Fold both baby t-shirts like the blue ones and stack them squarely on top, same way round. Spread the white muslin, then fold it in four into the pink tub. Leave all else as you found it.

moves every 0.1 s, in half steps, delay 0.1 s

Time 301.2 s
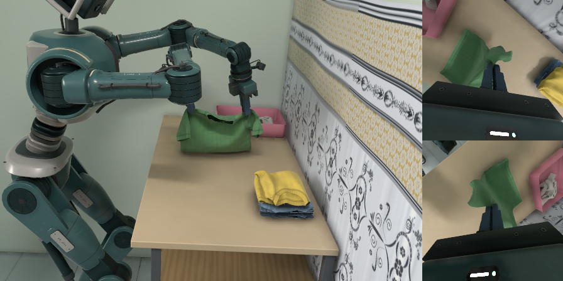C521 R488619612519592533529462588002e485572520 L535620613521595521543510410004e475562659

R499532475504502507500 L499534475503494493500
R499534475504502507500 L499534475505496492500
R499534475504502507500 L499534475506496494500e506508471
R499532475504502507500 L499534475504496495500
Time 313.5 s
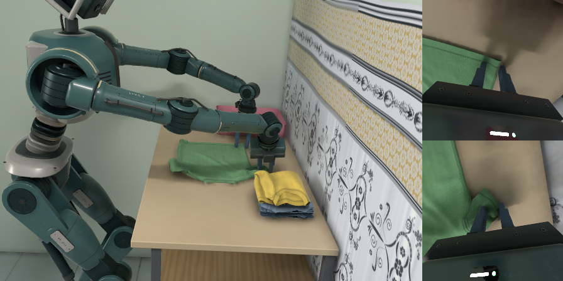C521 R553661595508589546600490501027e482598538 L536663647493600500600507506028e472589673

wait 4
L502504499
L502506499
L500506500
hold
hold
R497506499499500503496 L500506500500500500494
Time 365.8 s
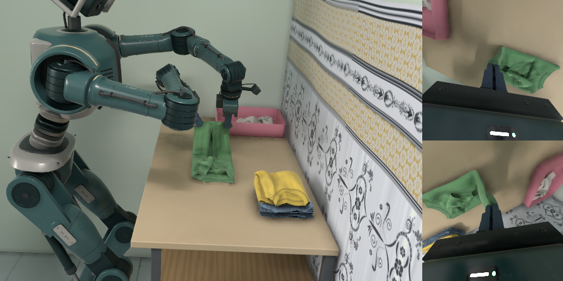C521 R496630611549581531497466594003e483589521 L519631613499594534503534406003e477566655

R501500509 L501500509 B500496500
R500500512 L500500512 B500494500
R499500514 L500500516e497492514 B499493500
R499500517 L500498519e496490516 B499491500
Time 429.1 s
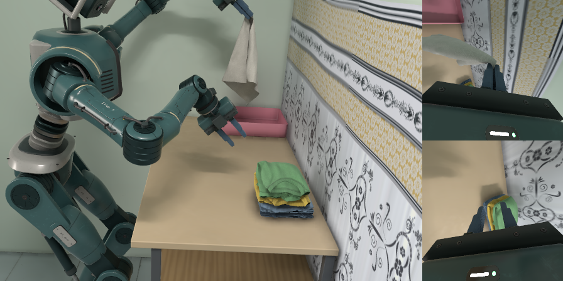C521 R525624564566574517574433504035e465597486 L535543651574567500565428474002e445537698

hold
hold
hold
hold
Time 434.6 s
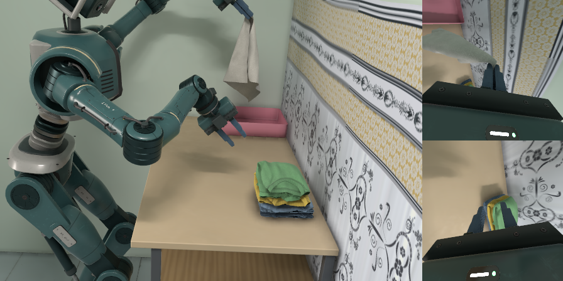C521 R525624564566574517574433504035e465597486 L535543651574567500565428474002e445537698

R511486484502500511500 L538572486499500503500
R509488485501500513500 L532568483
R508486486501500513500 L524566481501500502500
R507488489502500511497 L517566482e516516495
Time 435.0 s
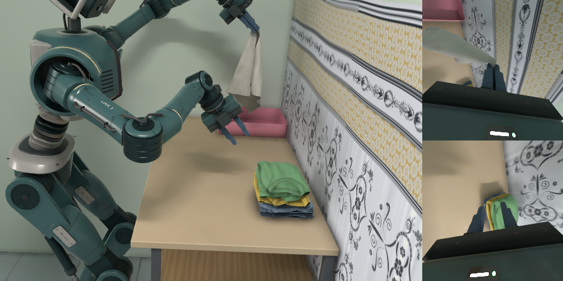C521 R527621561560578517579439503035e465595485 L542556649574568500566429475002e450542697

R507490489502500511500 L514566480499500503500e512514497
R508488486502500511500 L507566477
R507488489503500512500 L504564476
R507492489501500513500 L502564476499500503500
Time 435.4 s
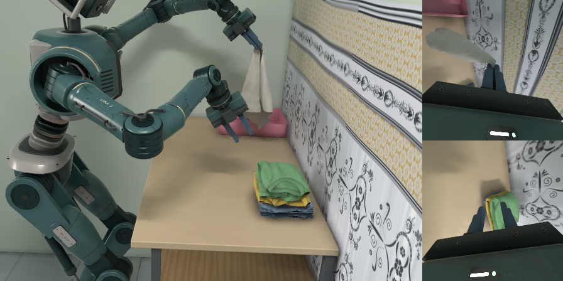C521 R529619558554582518584445502035e465592485 L545569644572569501567430475002e453546696

R505492490500500512500 L493562474
R504490491502500511500 L484562470500500504500
R505490492502500511500 L470562467500500504500e509508495
R505492492502500511500 L461560463500500504500e507506496
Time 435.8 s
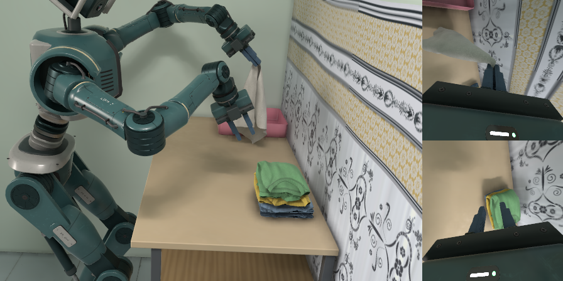C521 R530617556545587519589454502032e466590486 L543584638571571501569432475002e456550695

R503494493500500512500 L456558463499500505500e507504493
R503496493501500513500 L456558463499500505500e511508491
R502496496503500512500 L460556461499500505500
R502498496502500511497 L461556463501500506500
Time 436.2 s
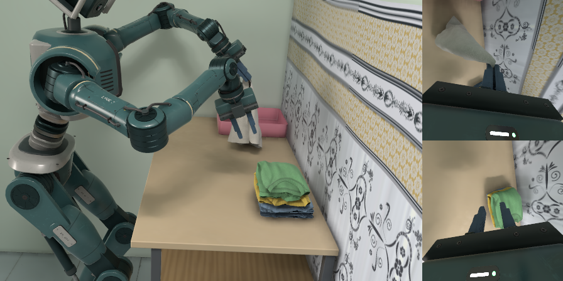C521 R531615554538590520592461501032e467589487 L535595631569573500570434475002e458551694

R502498499502500511497 L461554463501500506500
R502498499502500511500 L462552465500500507500
R500498500500500507500 L463552462
L462552465499500505500
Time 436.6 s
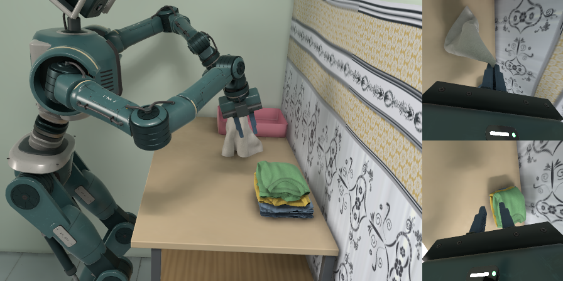C521 R531615554531593521595468501029e469589488 L527606623565576501573437475002e461553691

R500500500 L461552463500500507500
L462548465501500506500
L460548461501500506500e521508469
L458548462499500505500
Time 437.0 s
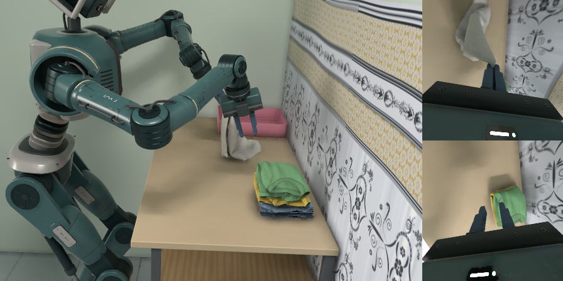C521 R531615554530593521595469501029e469588489 L519617615562578500576440475002e466557686

L458546462499500505500
L461542467500500504500
L475526478500500504500
hold
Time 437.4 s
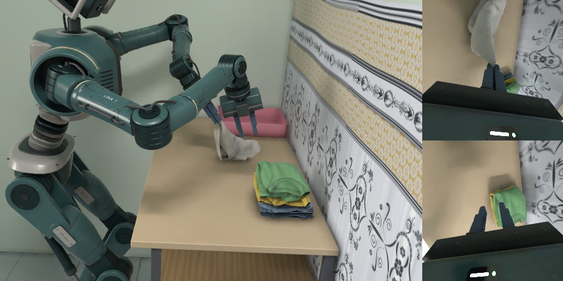C521 R531615554530593521595469501029e469589489 L511626608559580501578443475002e470560679

hold
hold
hold
L500474500
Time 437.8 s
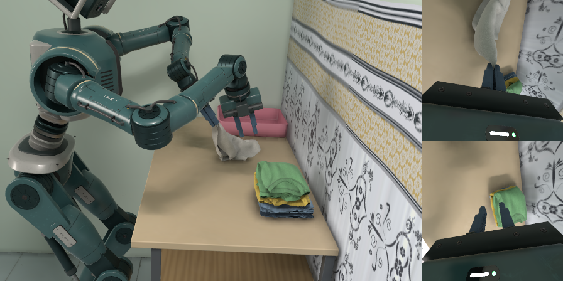C521 R531615554530593521595469501029e469589489 L509628607558581500579444475002e471560678

L499448498501500497500
L498434497
L498434497501500497500
L498434497e487462501
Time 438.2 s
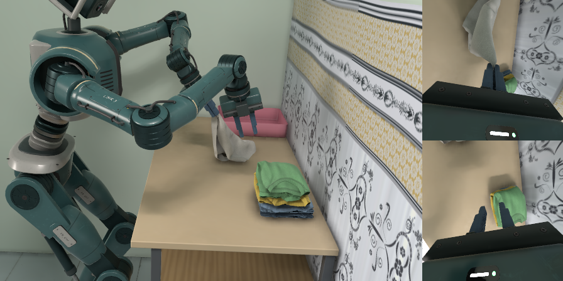C521 R531615554530593521595469501029e469589489 L509617606559580500578443475002e469556678

L495434496501500497500e486460499
L496434493e486464499
L495436491501500497500e486470497
L495434491e487468494
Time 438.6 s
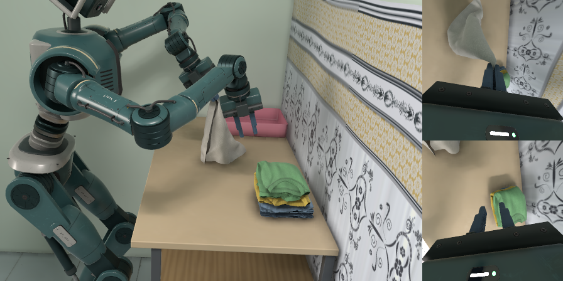C521 R531615554530593521595469501029e469588489 L508603605561579500577441475002e466549678

L493434488e487468494
L492434486
L490436483
L487432480
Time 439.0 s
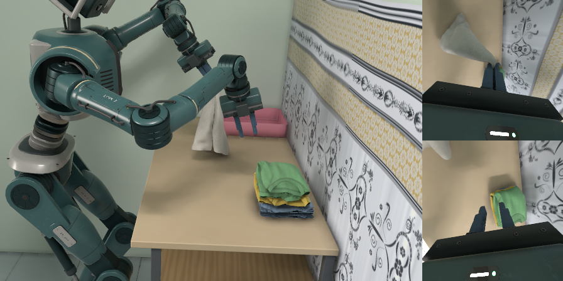C521 R531615554530593521595469501029e469588489 L507590603561579501577441475002e464542677

L485432479
L484434477
L482434474
L482434471e484464470
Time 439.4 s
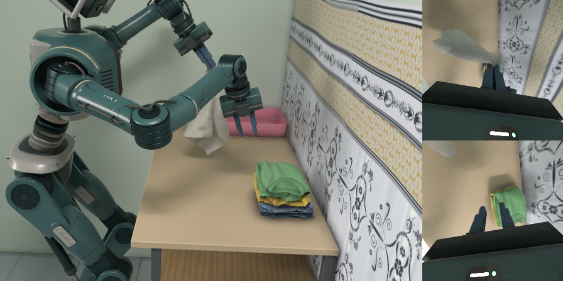C521 R531615554530593521595469501029e469588489 L504576598561579500577441475002e461536673

L482436471
L489460481
hold
L501500502
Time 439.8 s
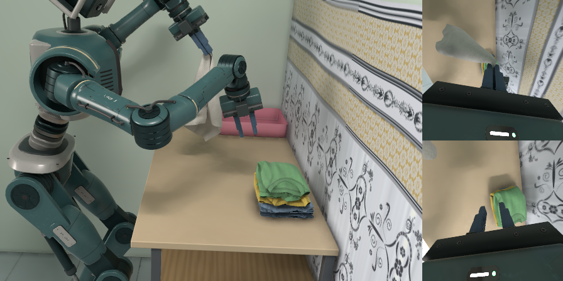C521 R531615554530593521595469501029e469588489 L501565593561579501577441475002e459530667

hold
hold
hold
hold
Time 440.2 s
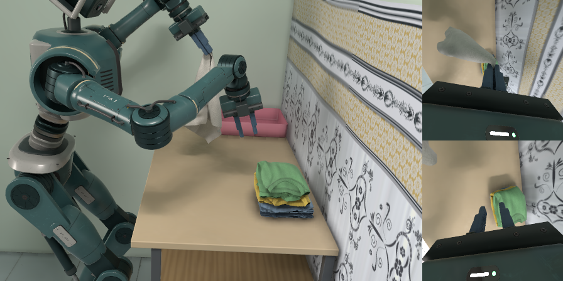C521 R531615554530593521595469501029e469588489 L501565593561579500576441475002e459530667

hold
hold
hold
hold
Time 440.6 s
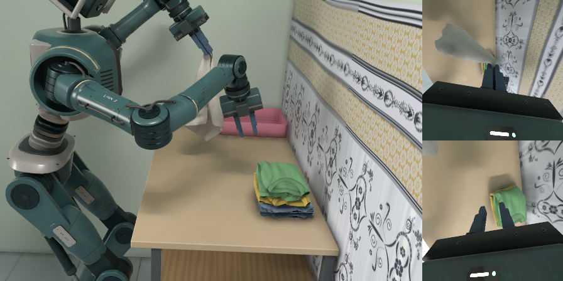C521 R531615554530593521595469501029e469588489 L501565593561579500576441475002e459530667

hold
hold
hold
hold
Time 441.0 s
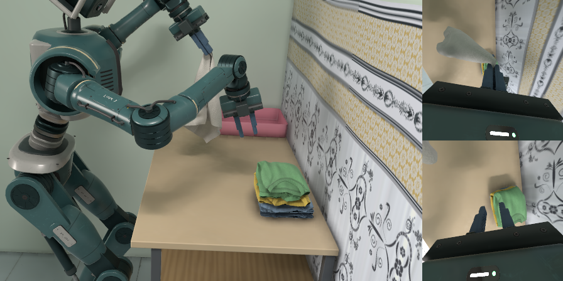C521 R531615554530593521595469501029e469588489 L501565593561579500576441475002e459530667

hold
hold
hold
hold
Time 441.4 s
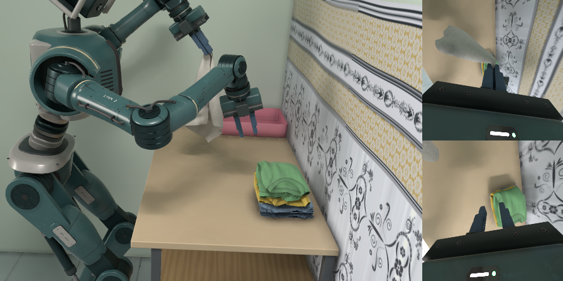C521 R531615554530593521595469501029e469588489 L501565593561579500576441475002e459530667

hold
hold
hold
hold
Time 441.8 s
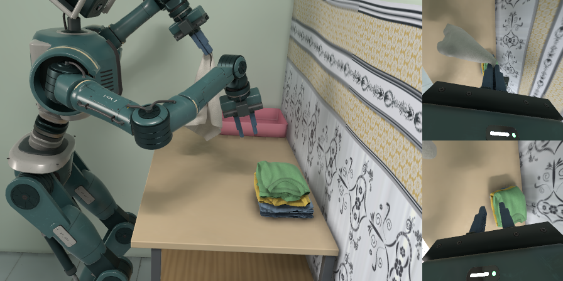C521 R531615554530593521595469501029e469588489 L501565593561579500576441475002e459530667

hold
hold
hold
hold
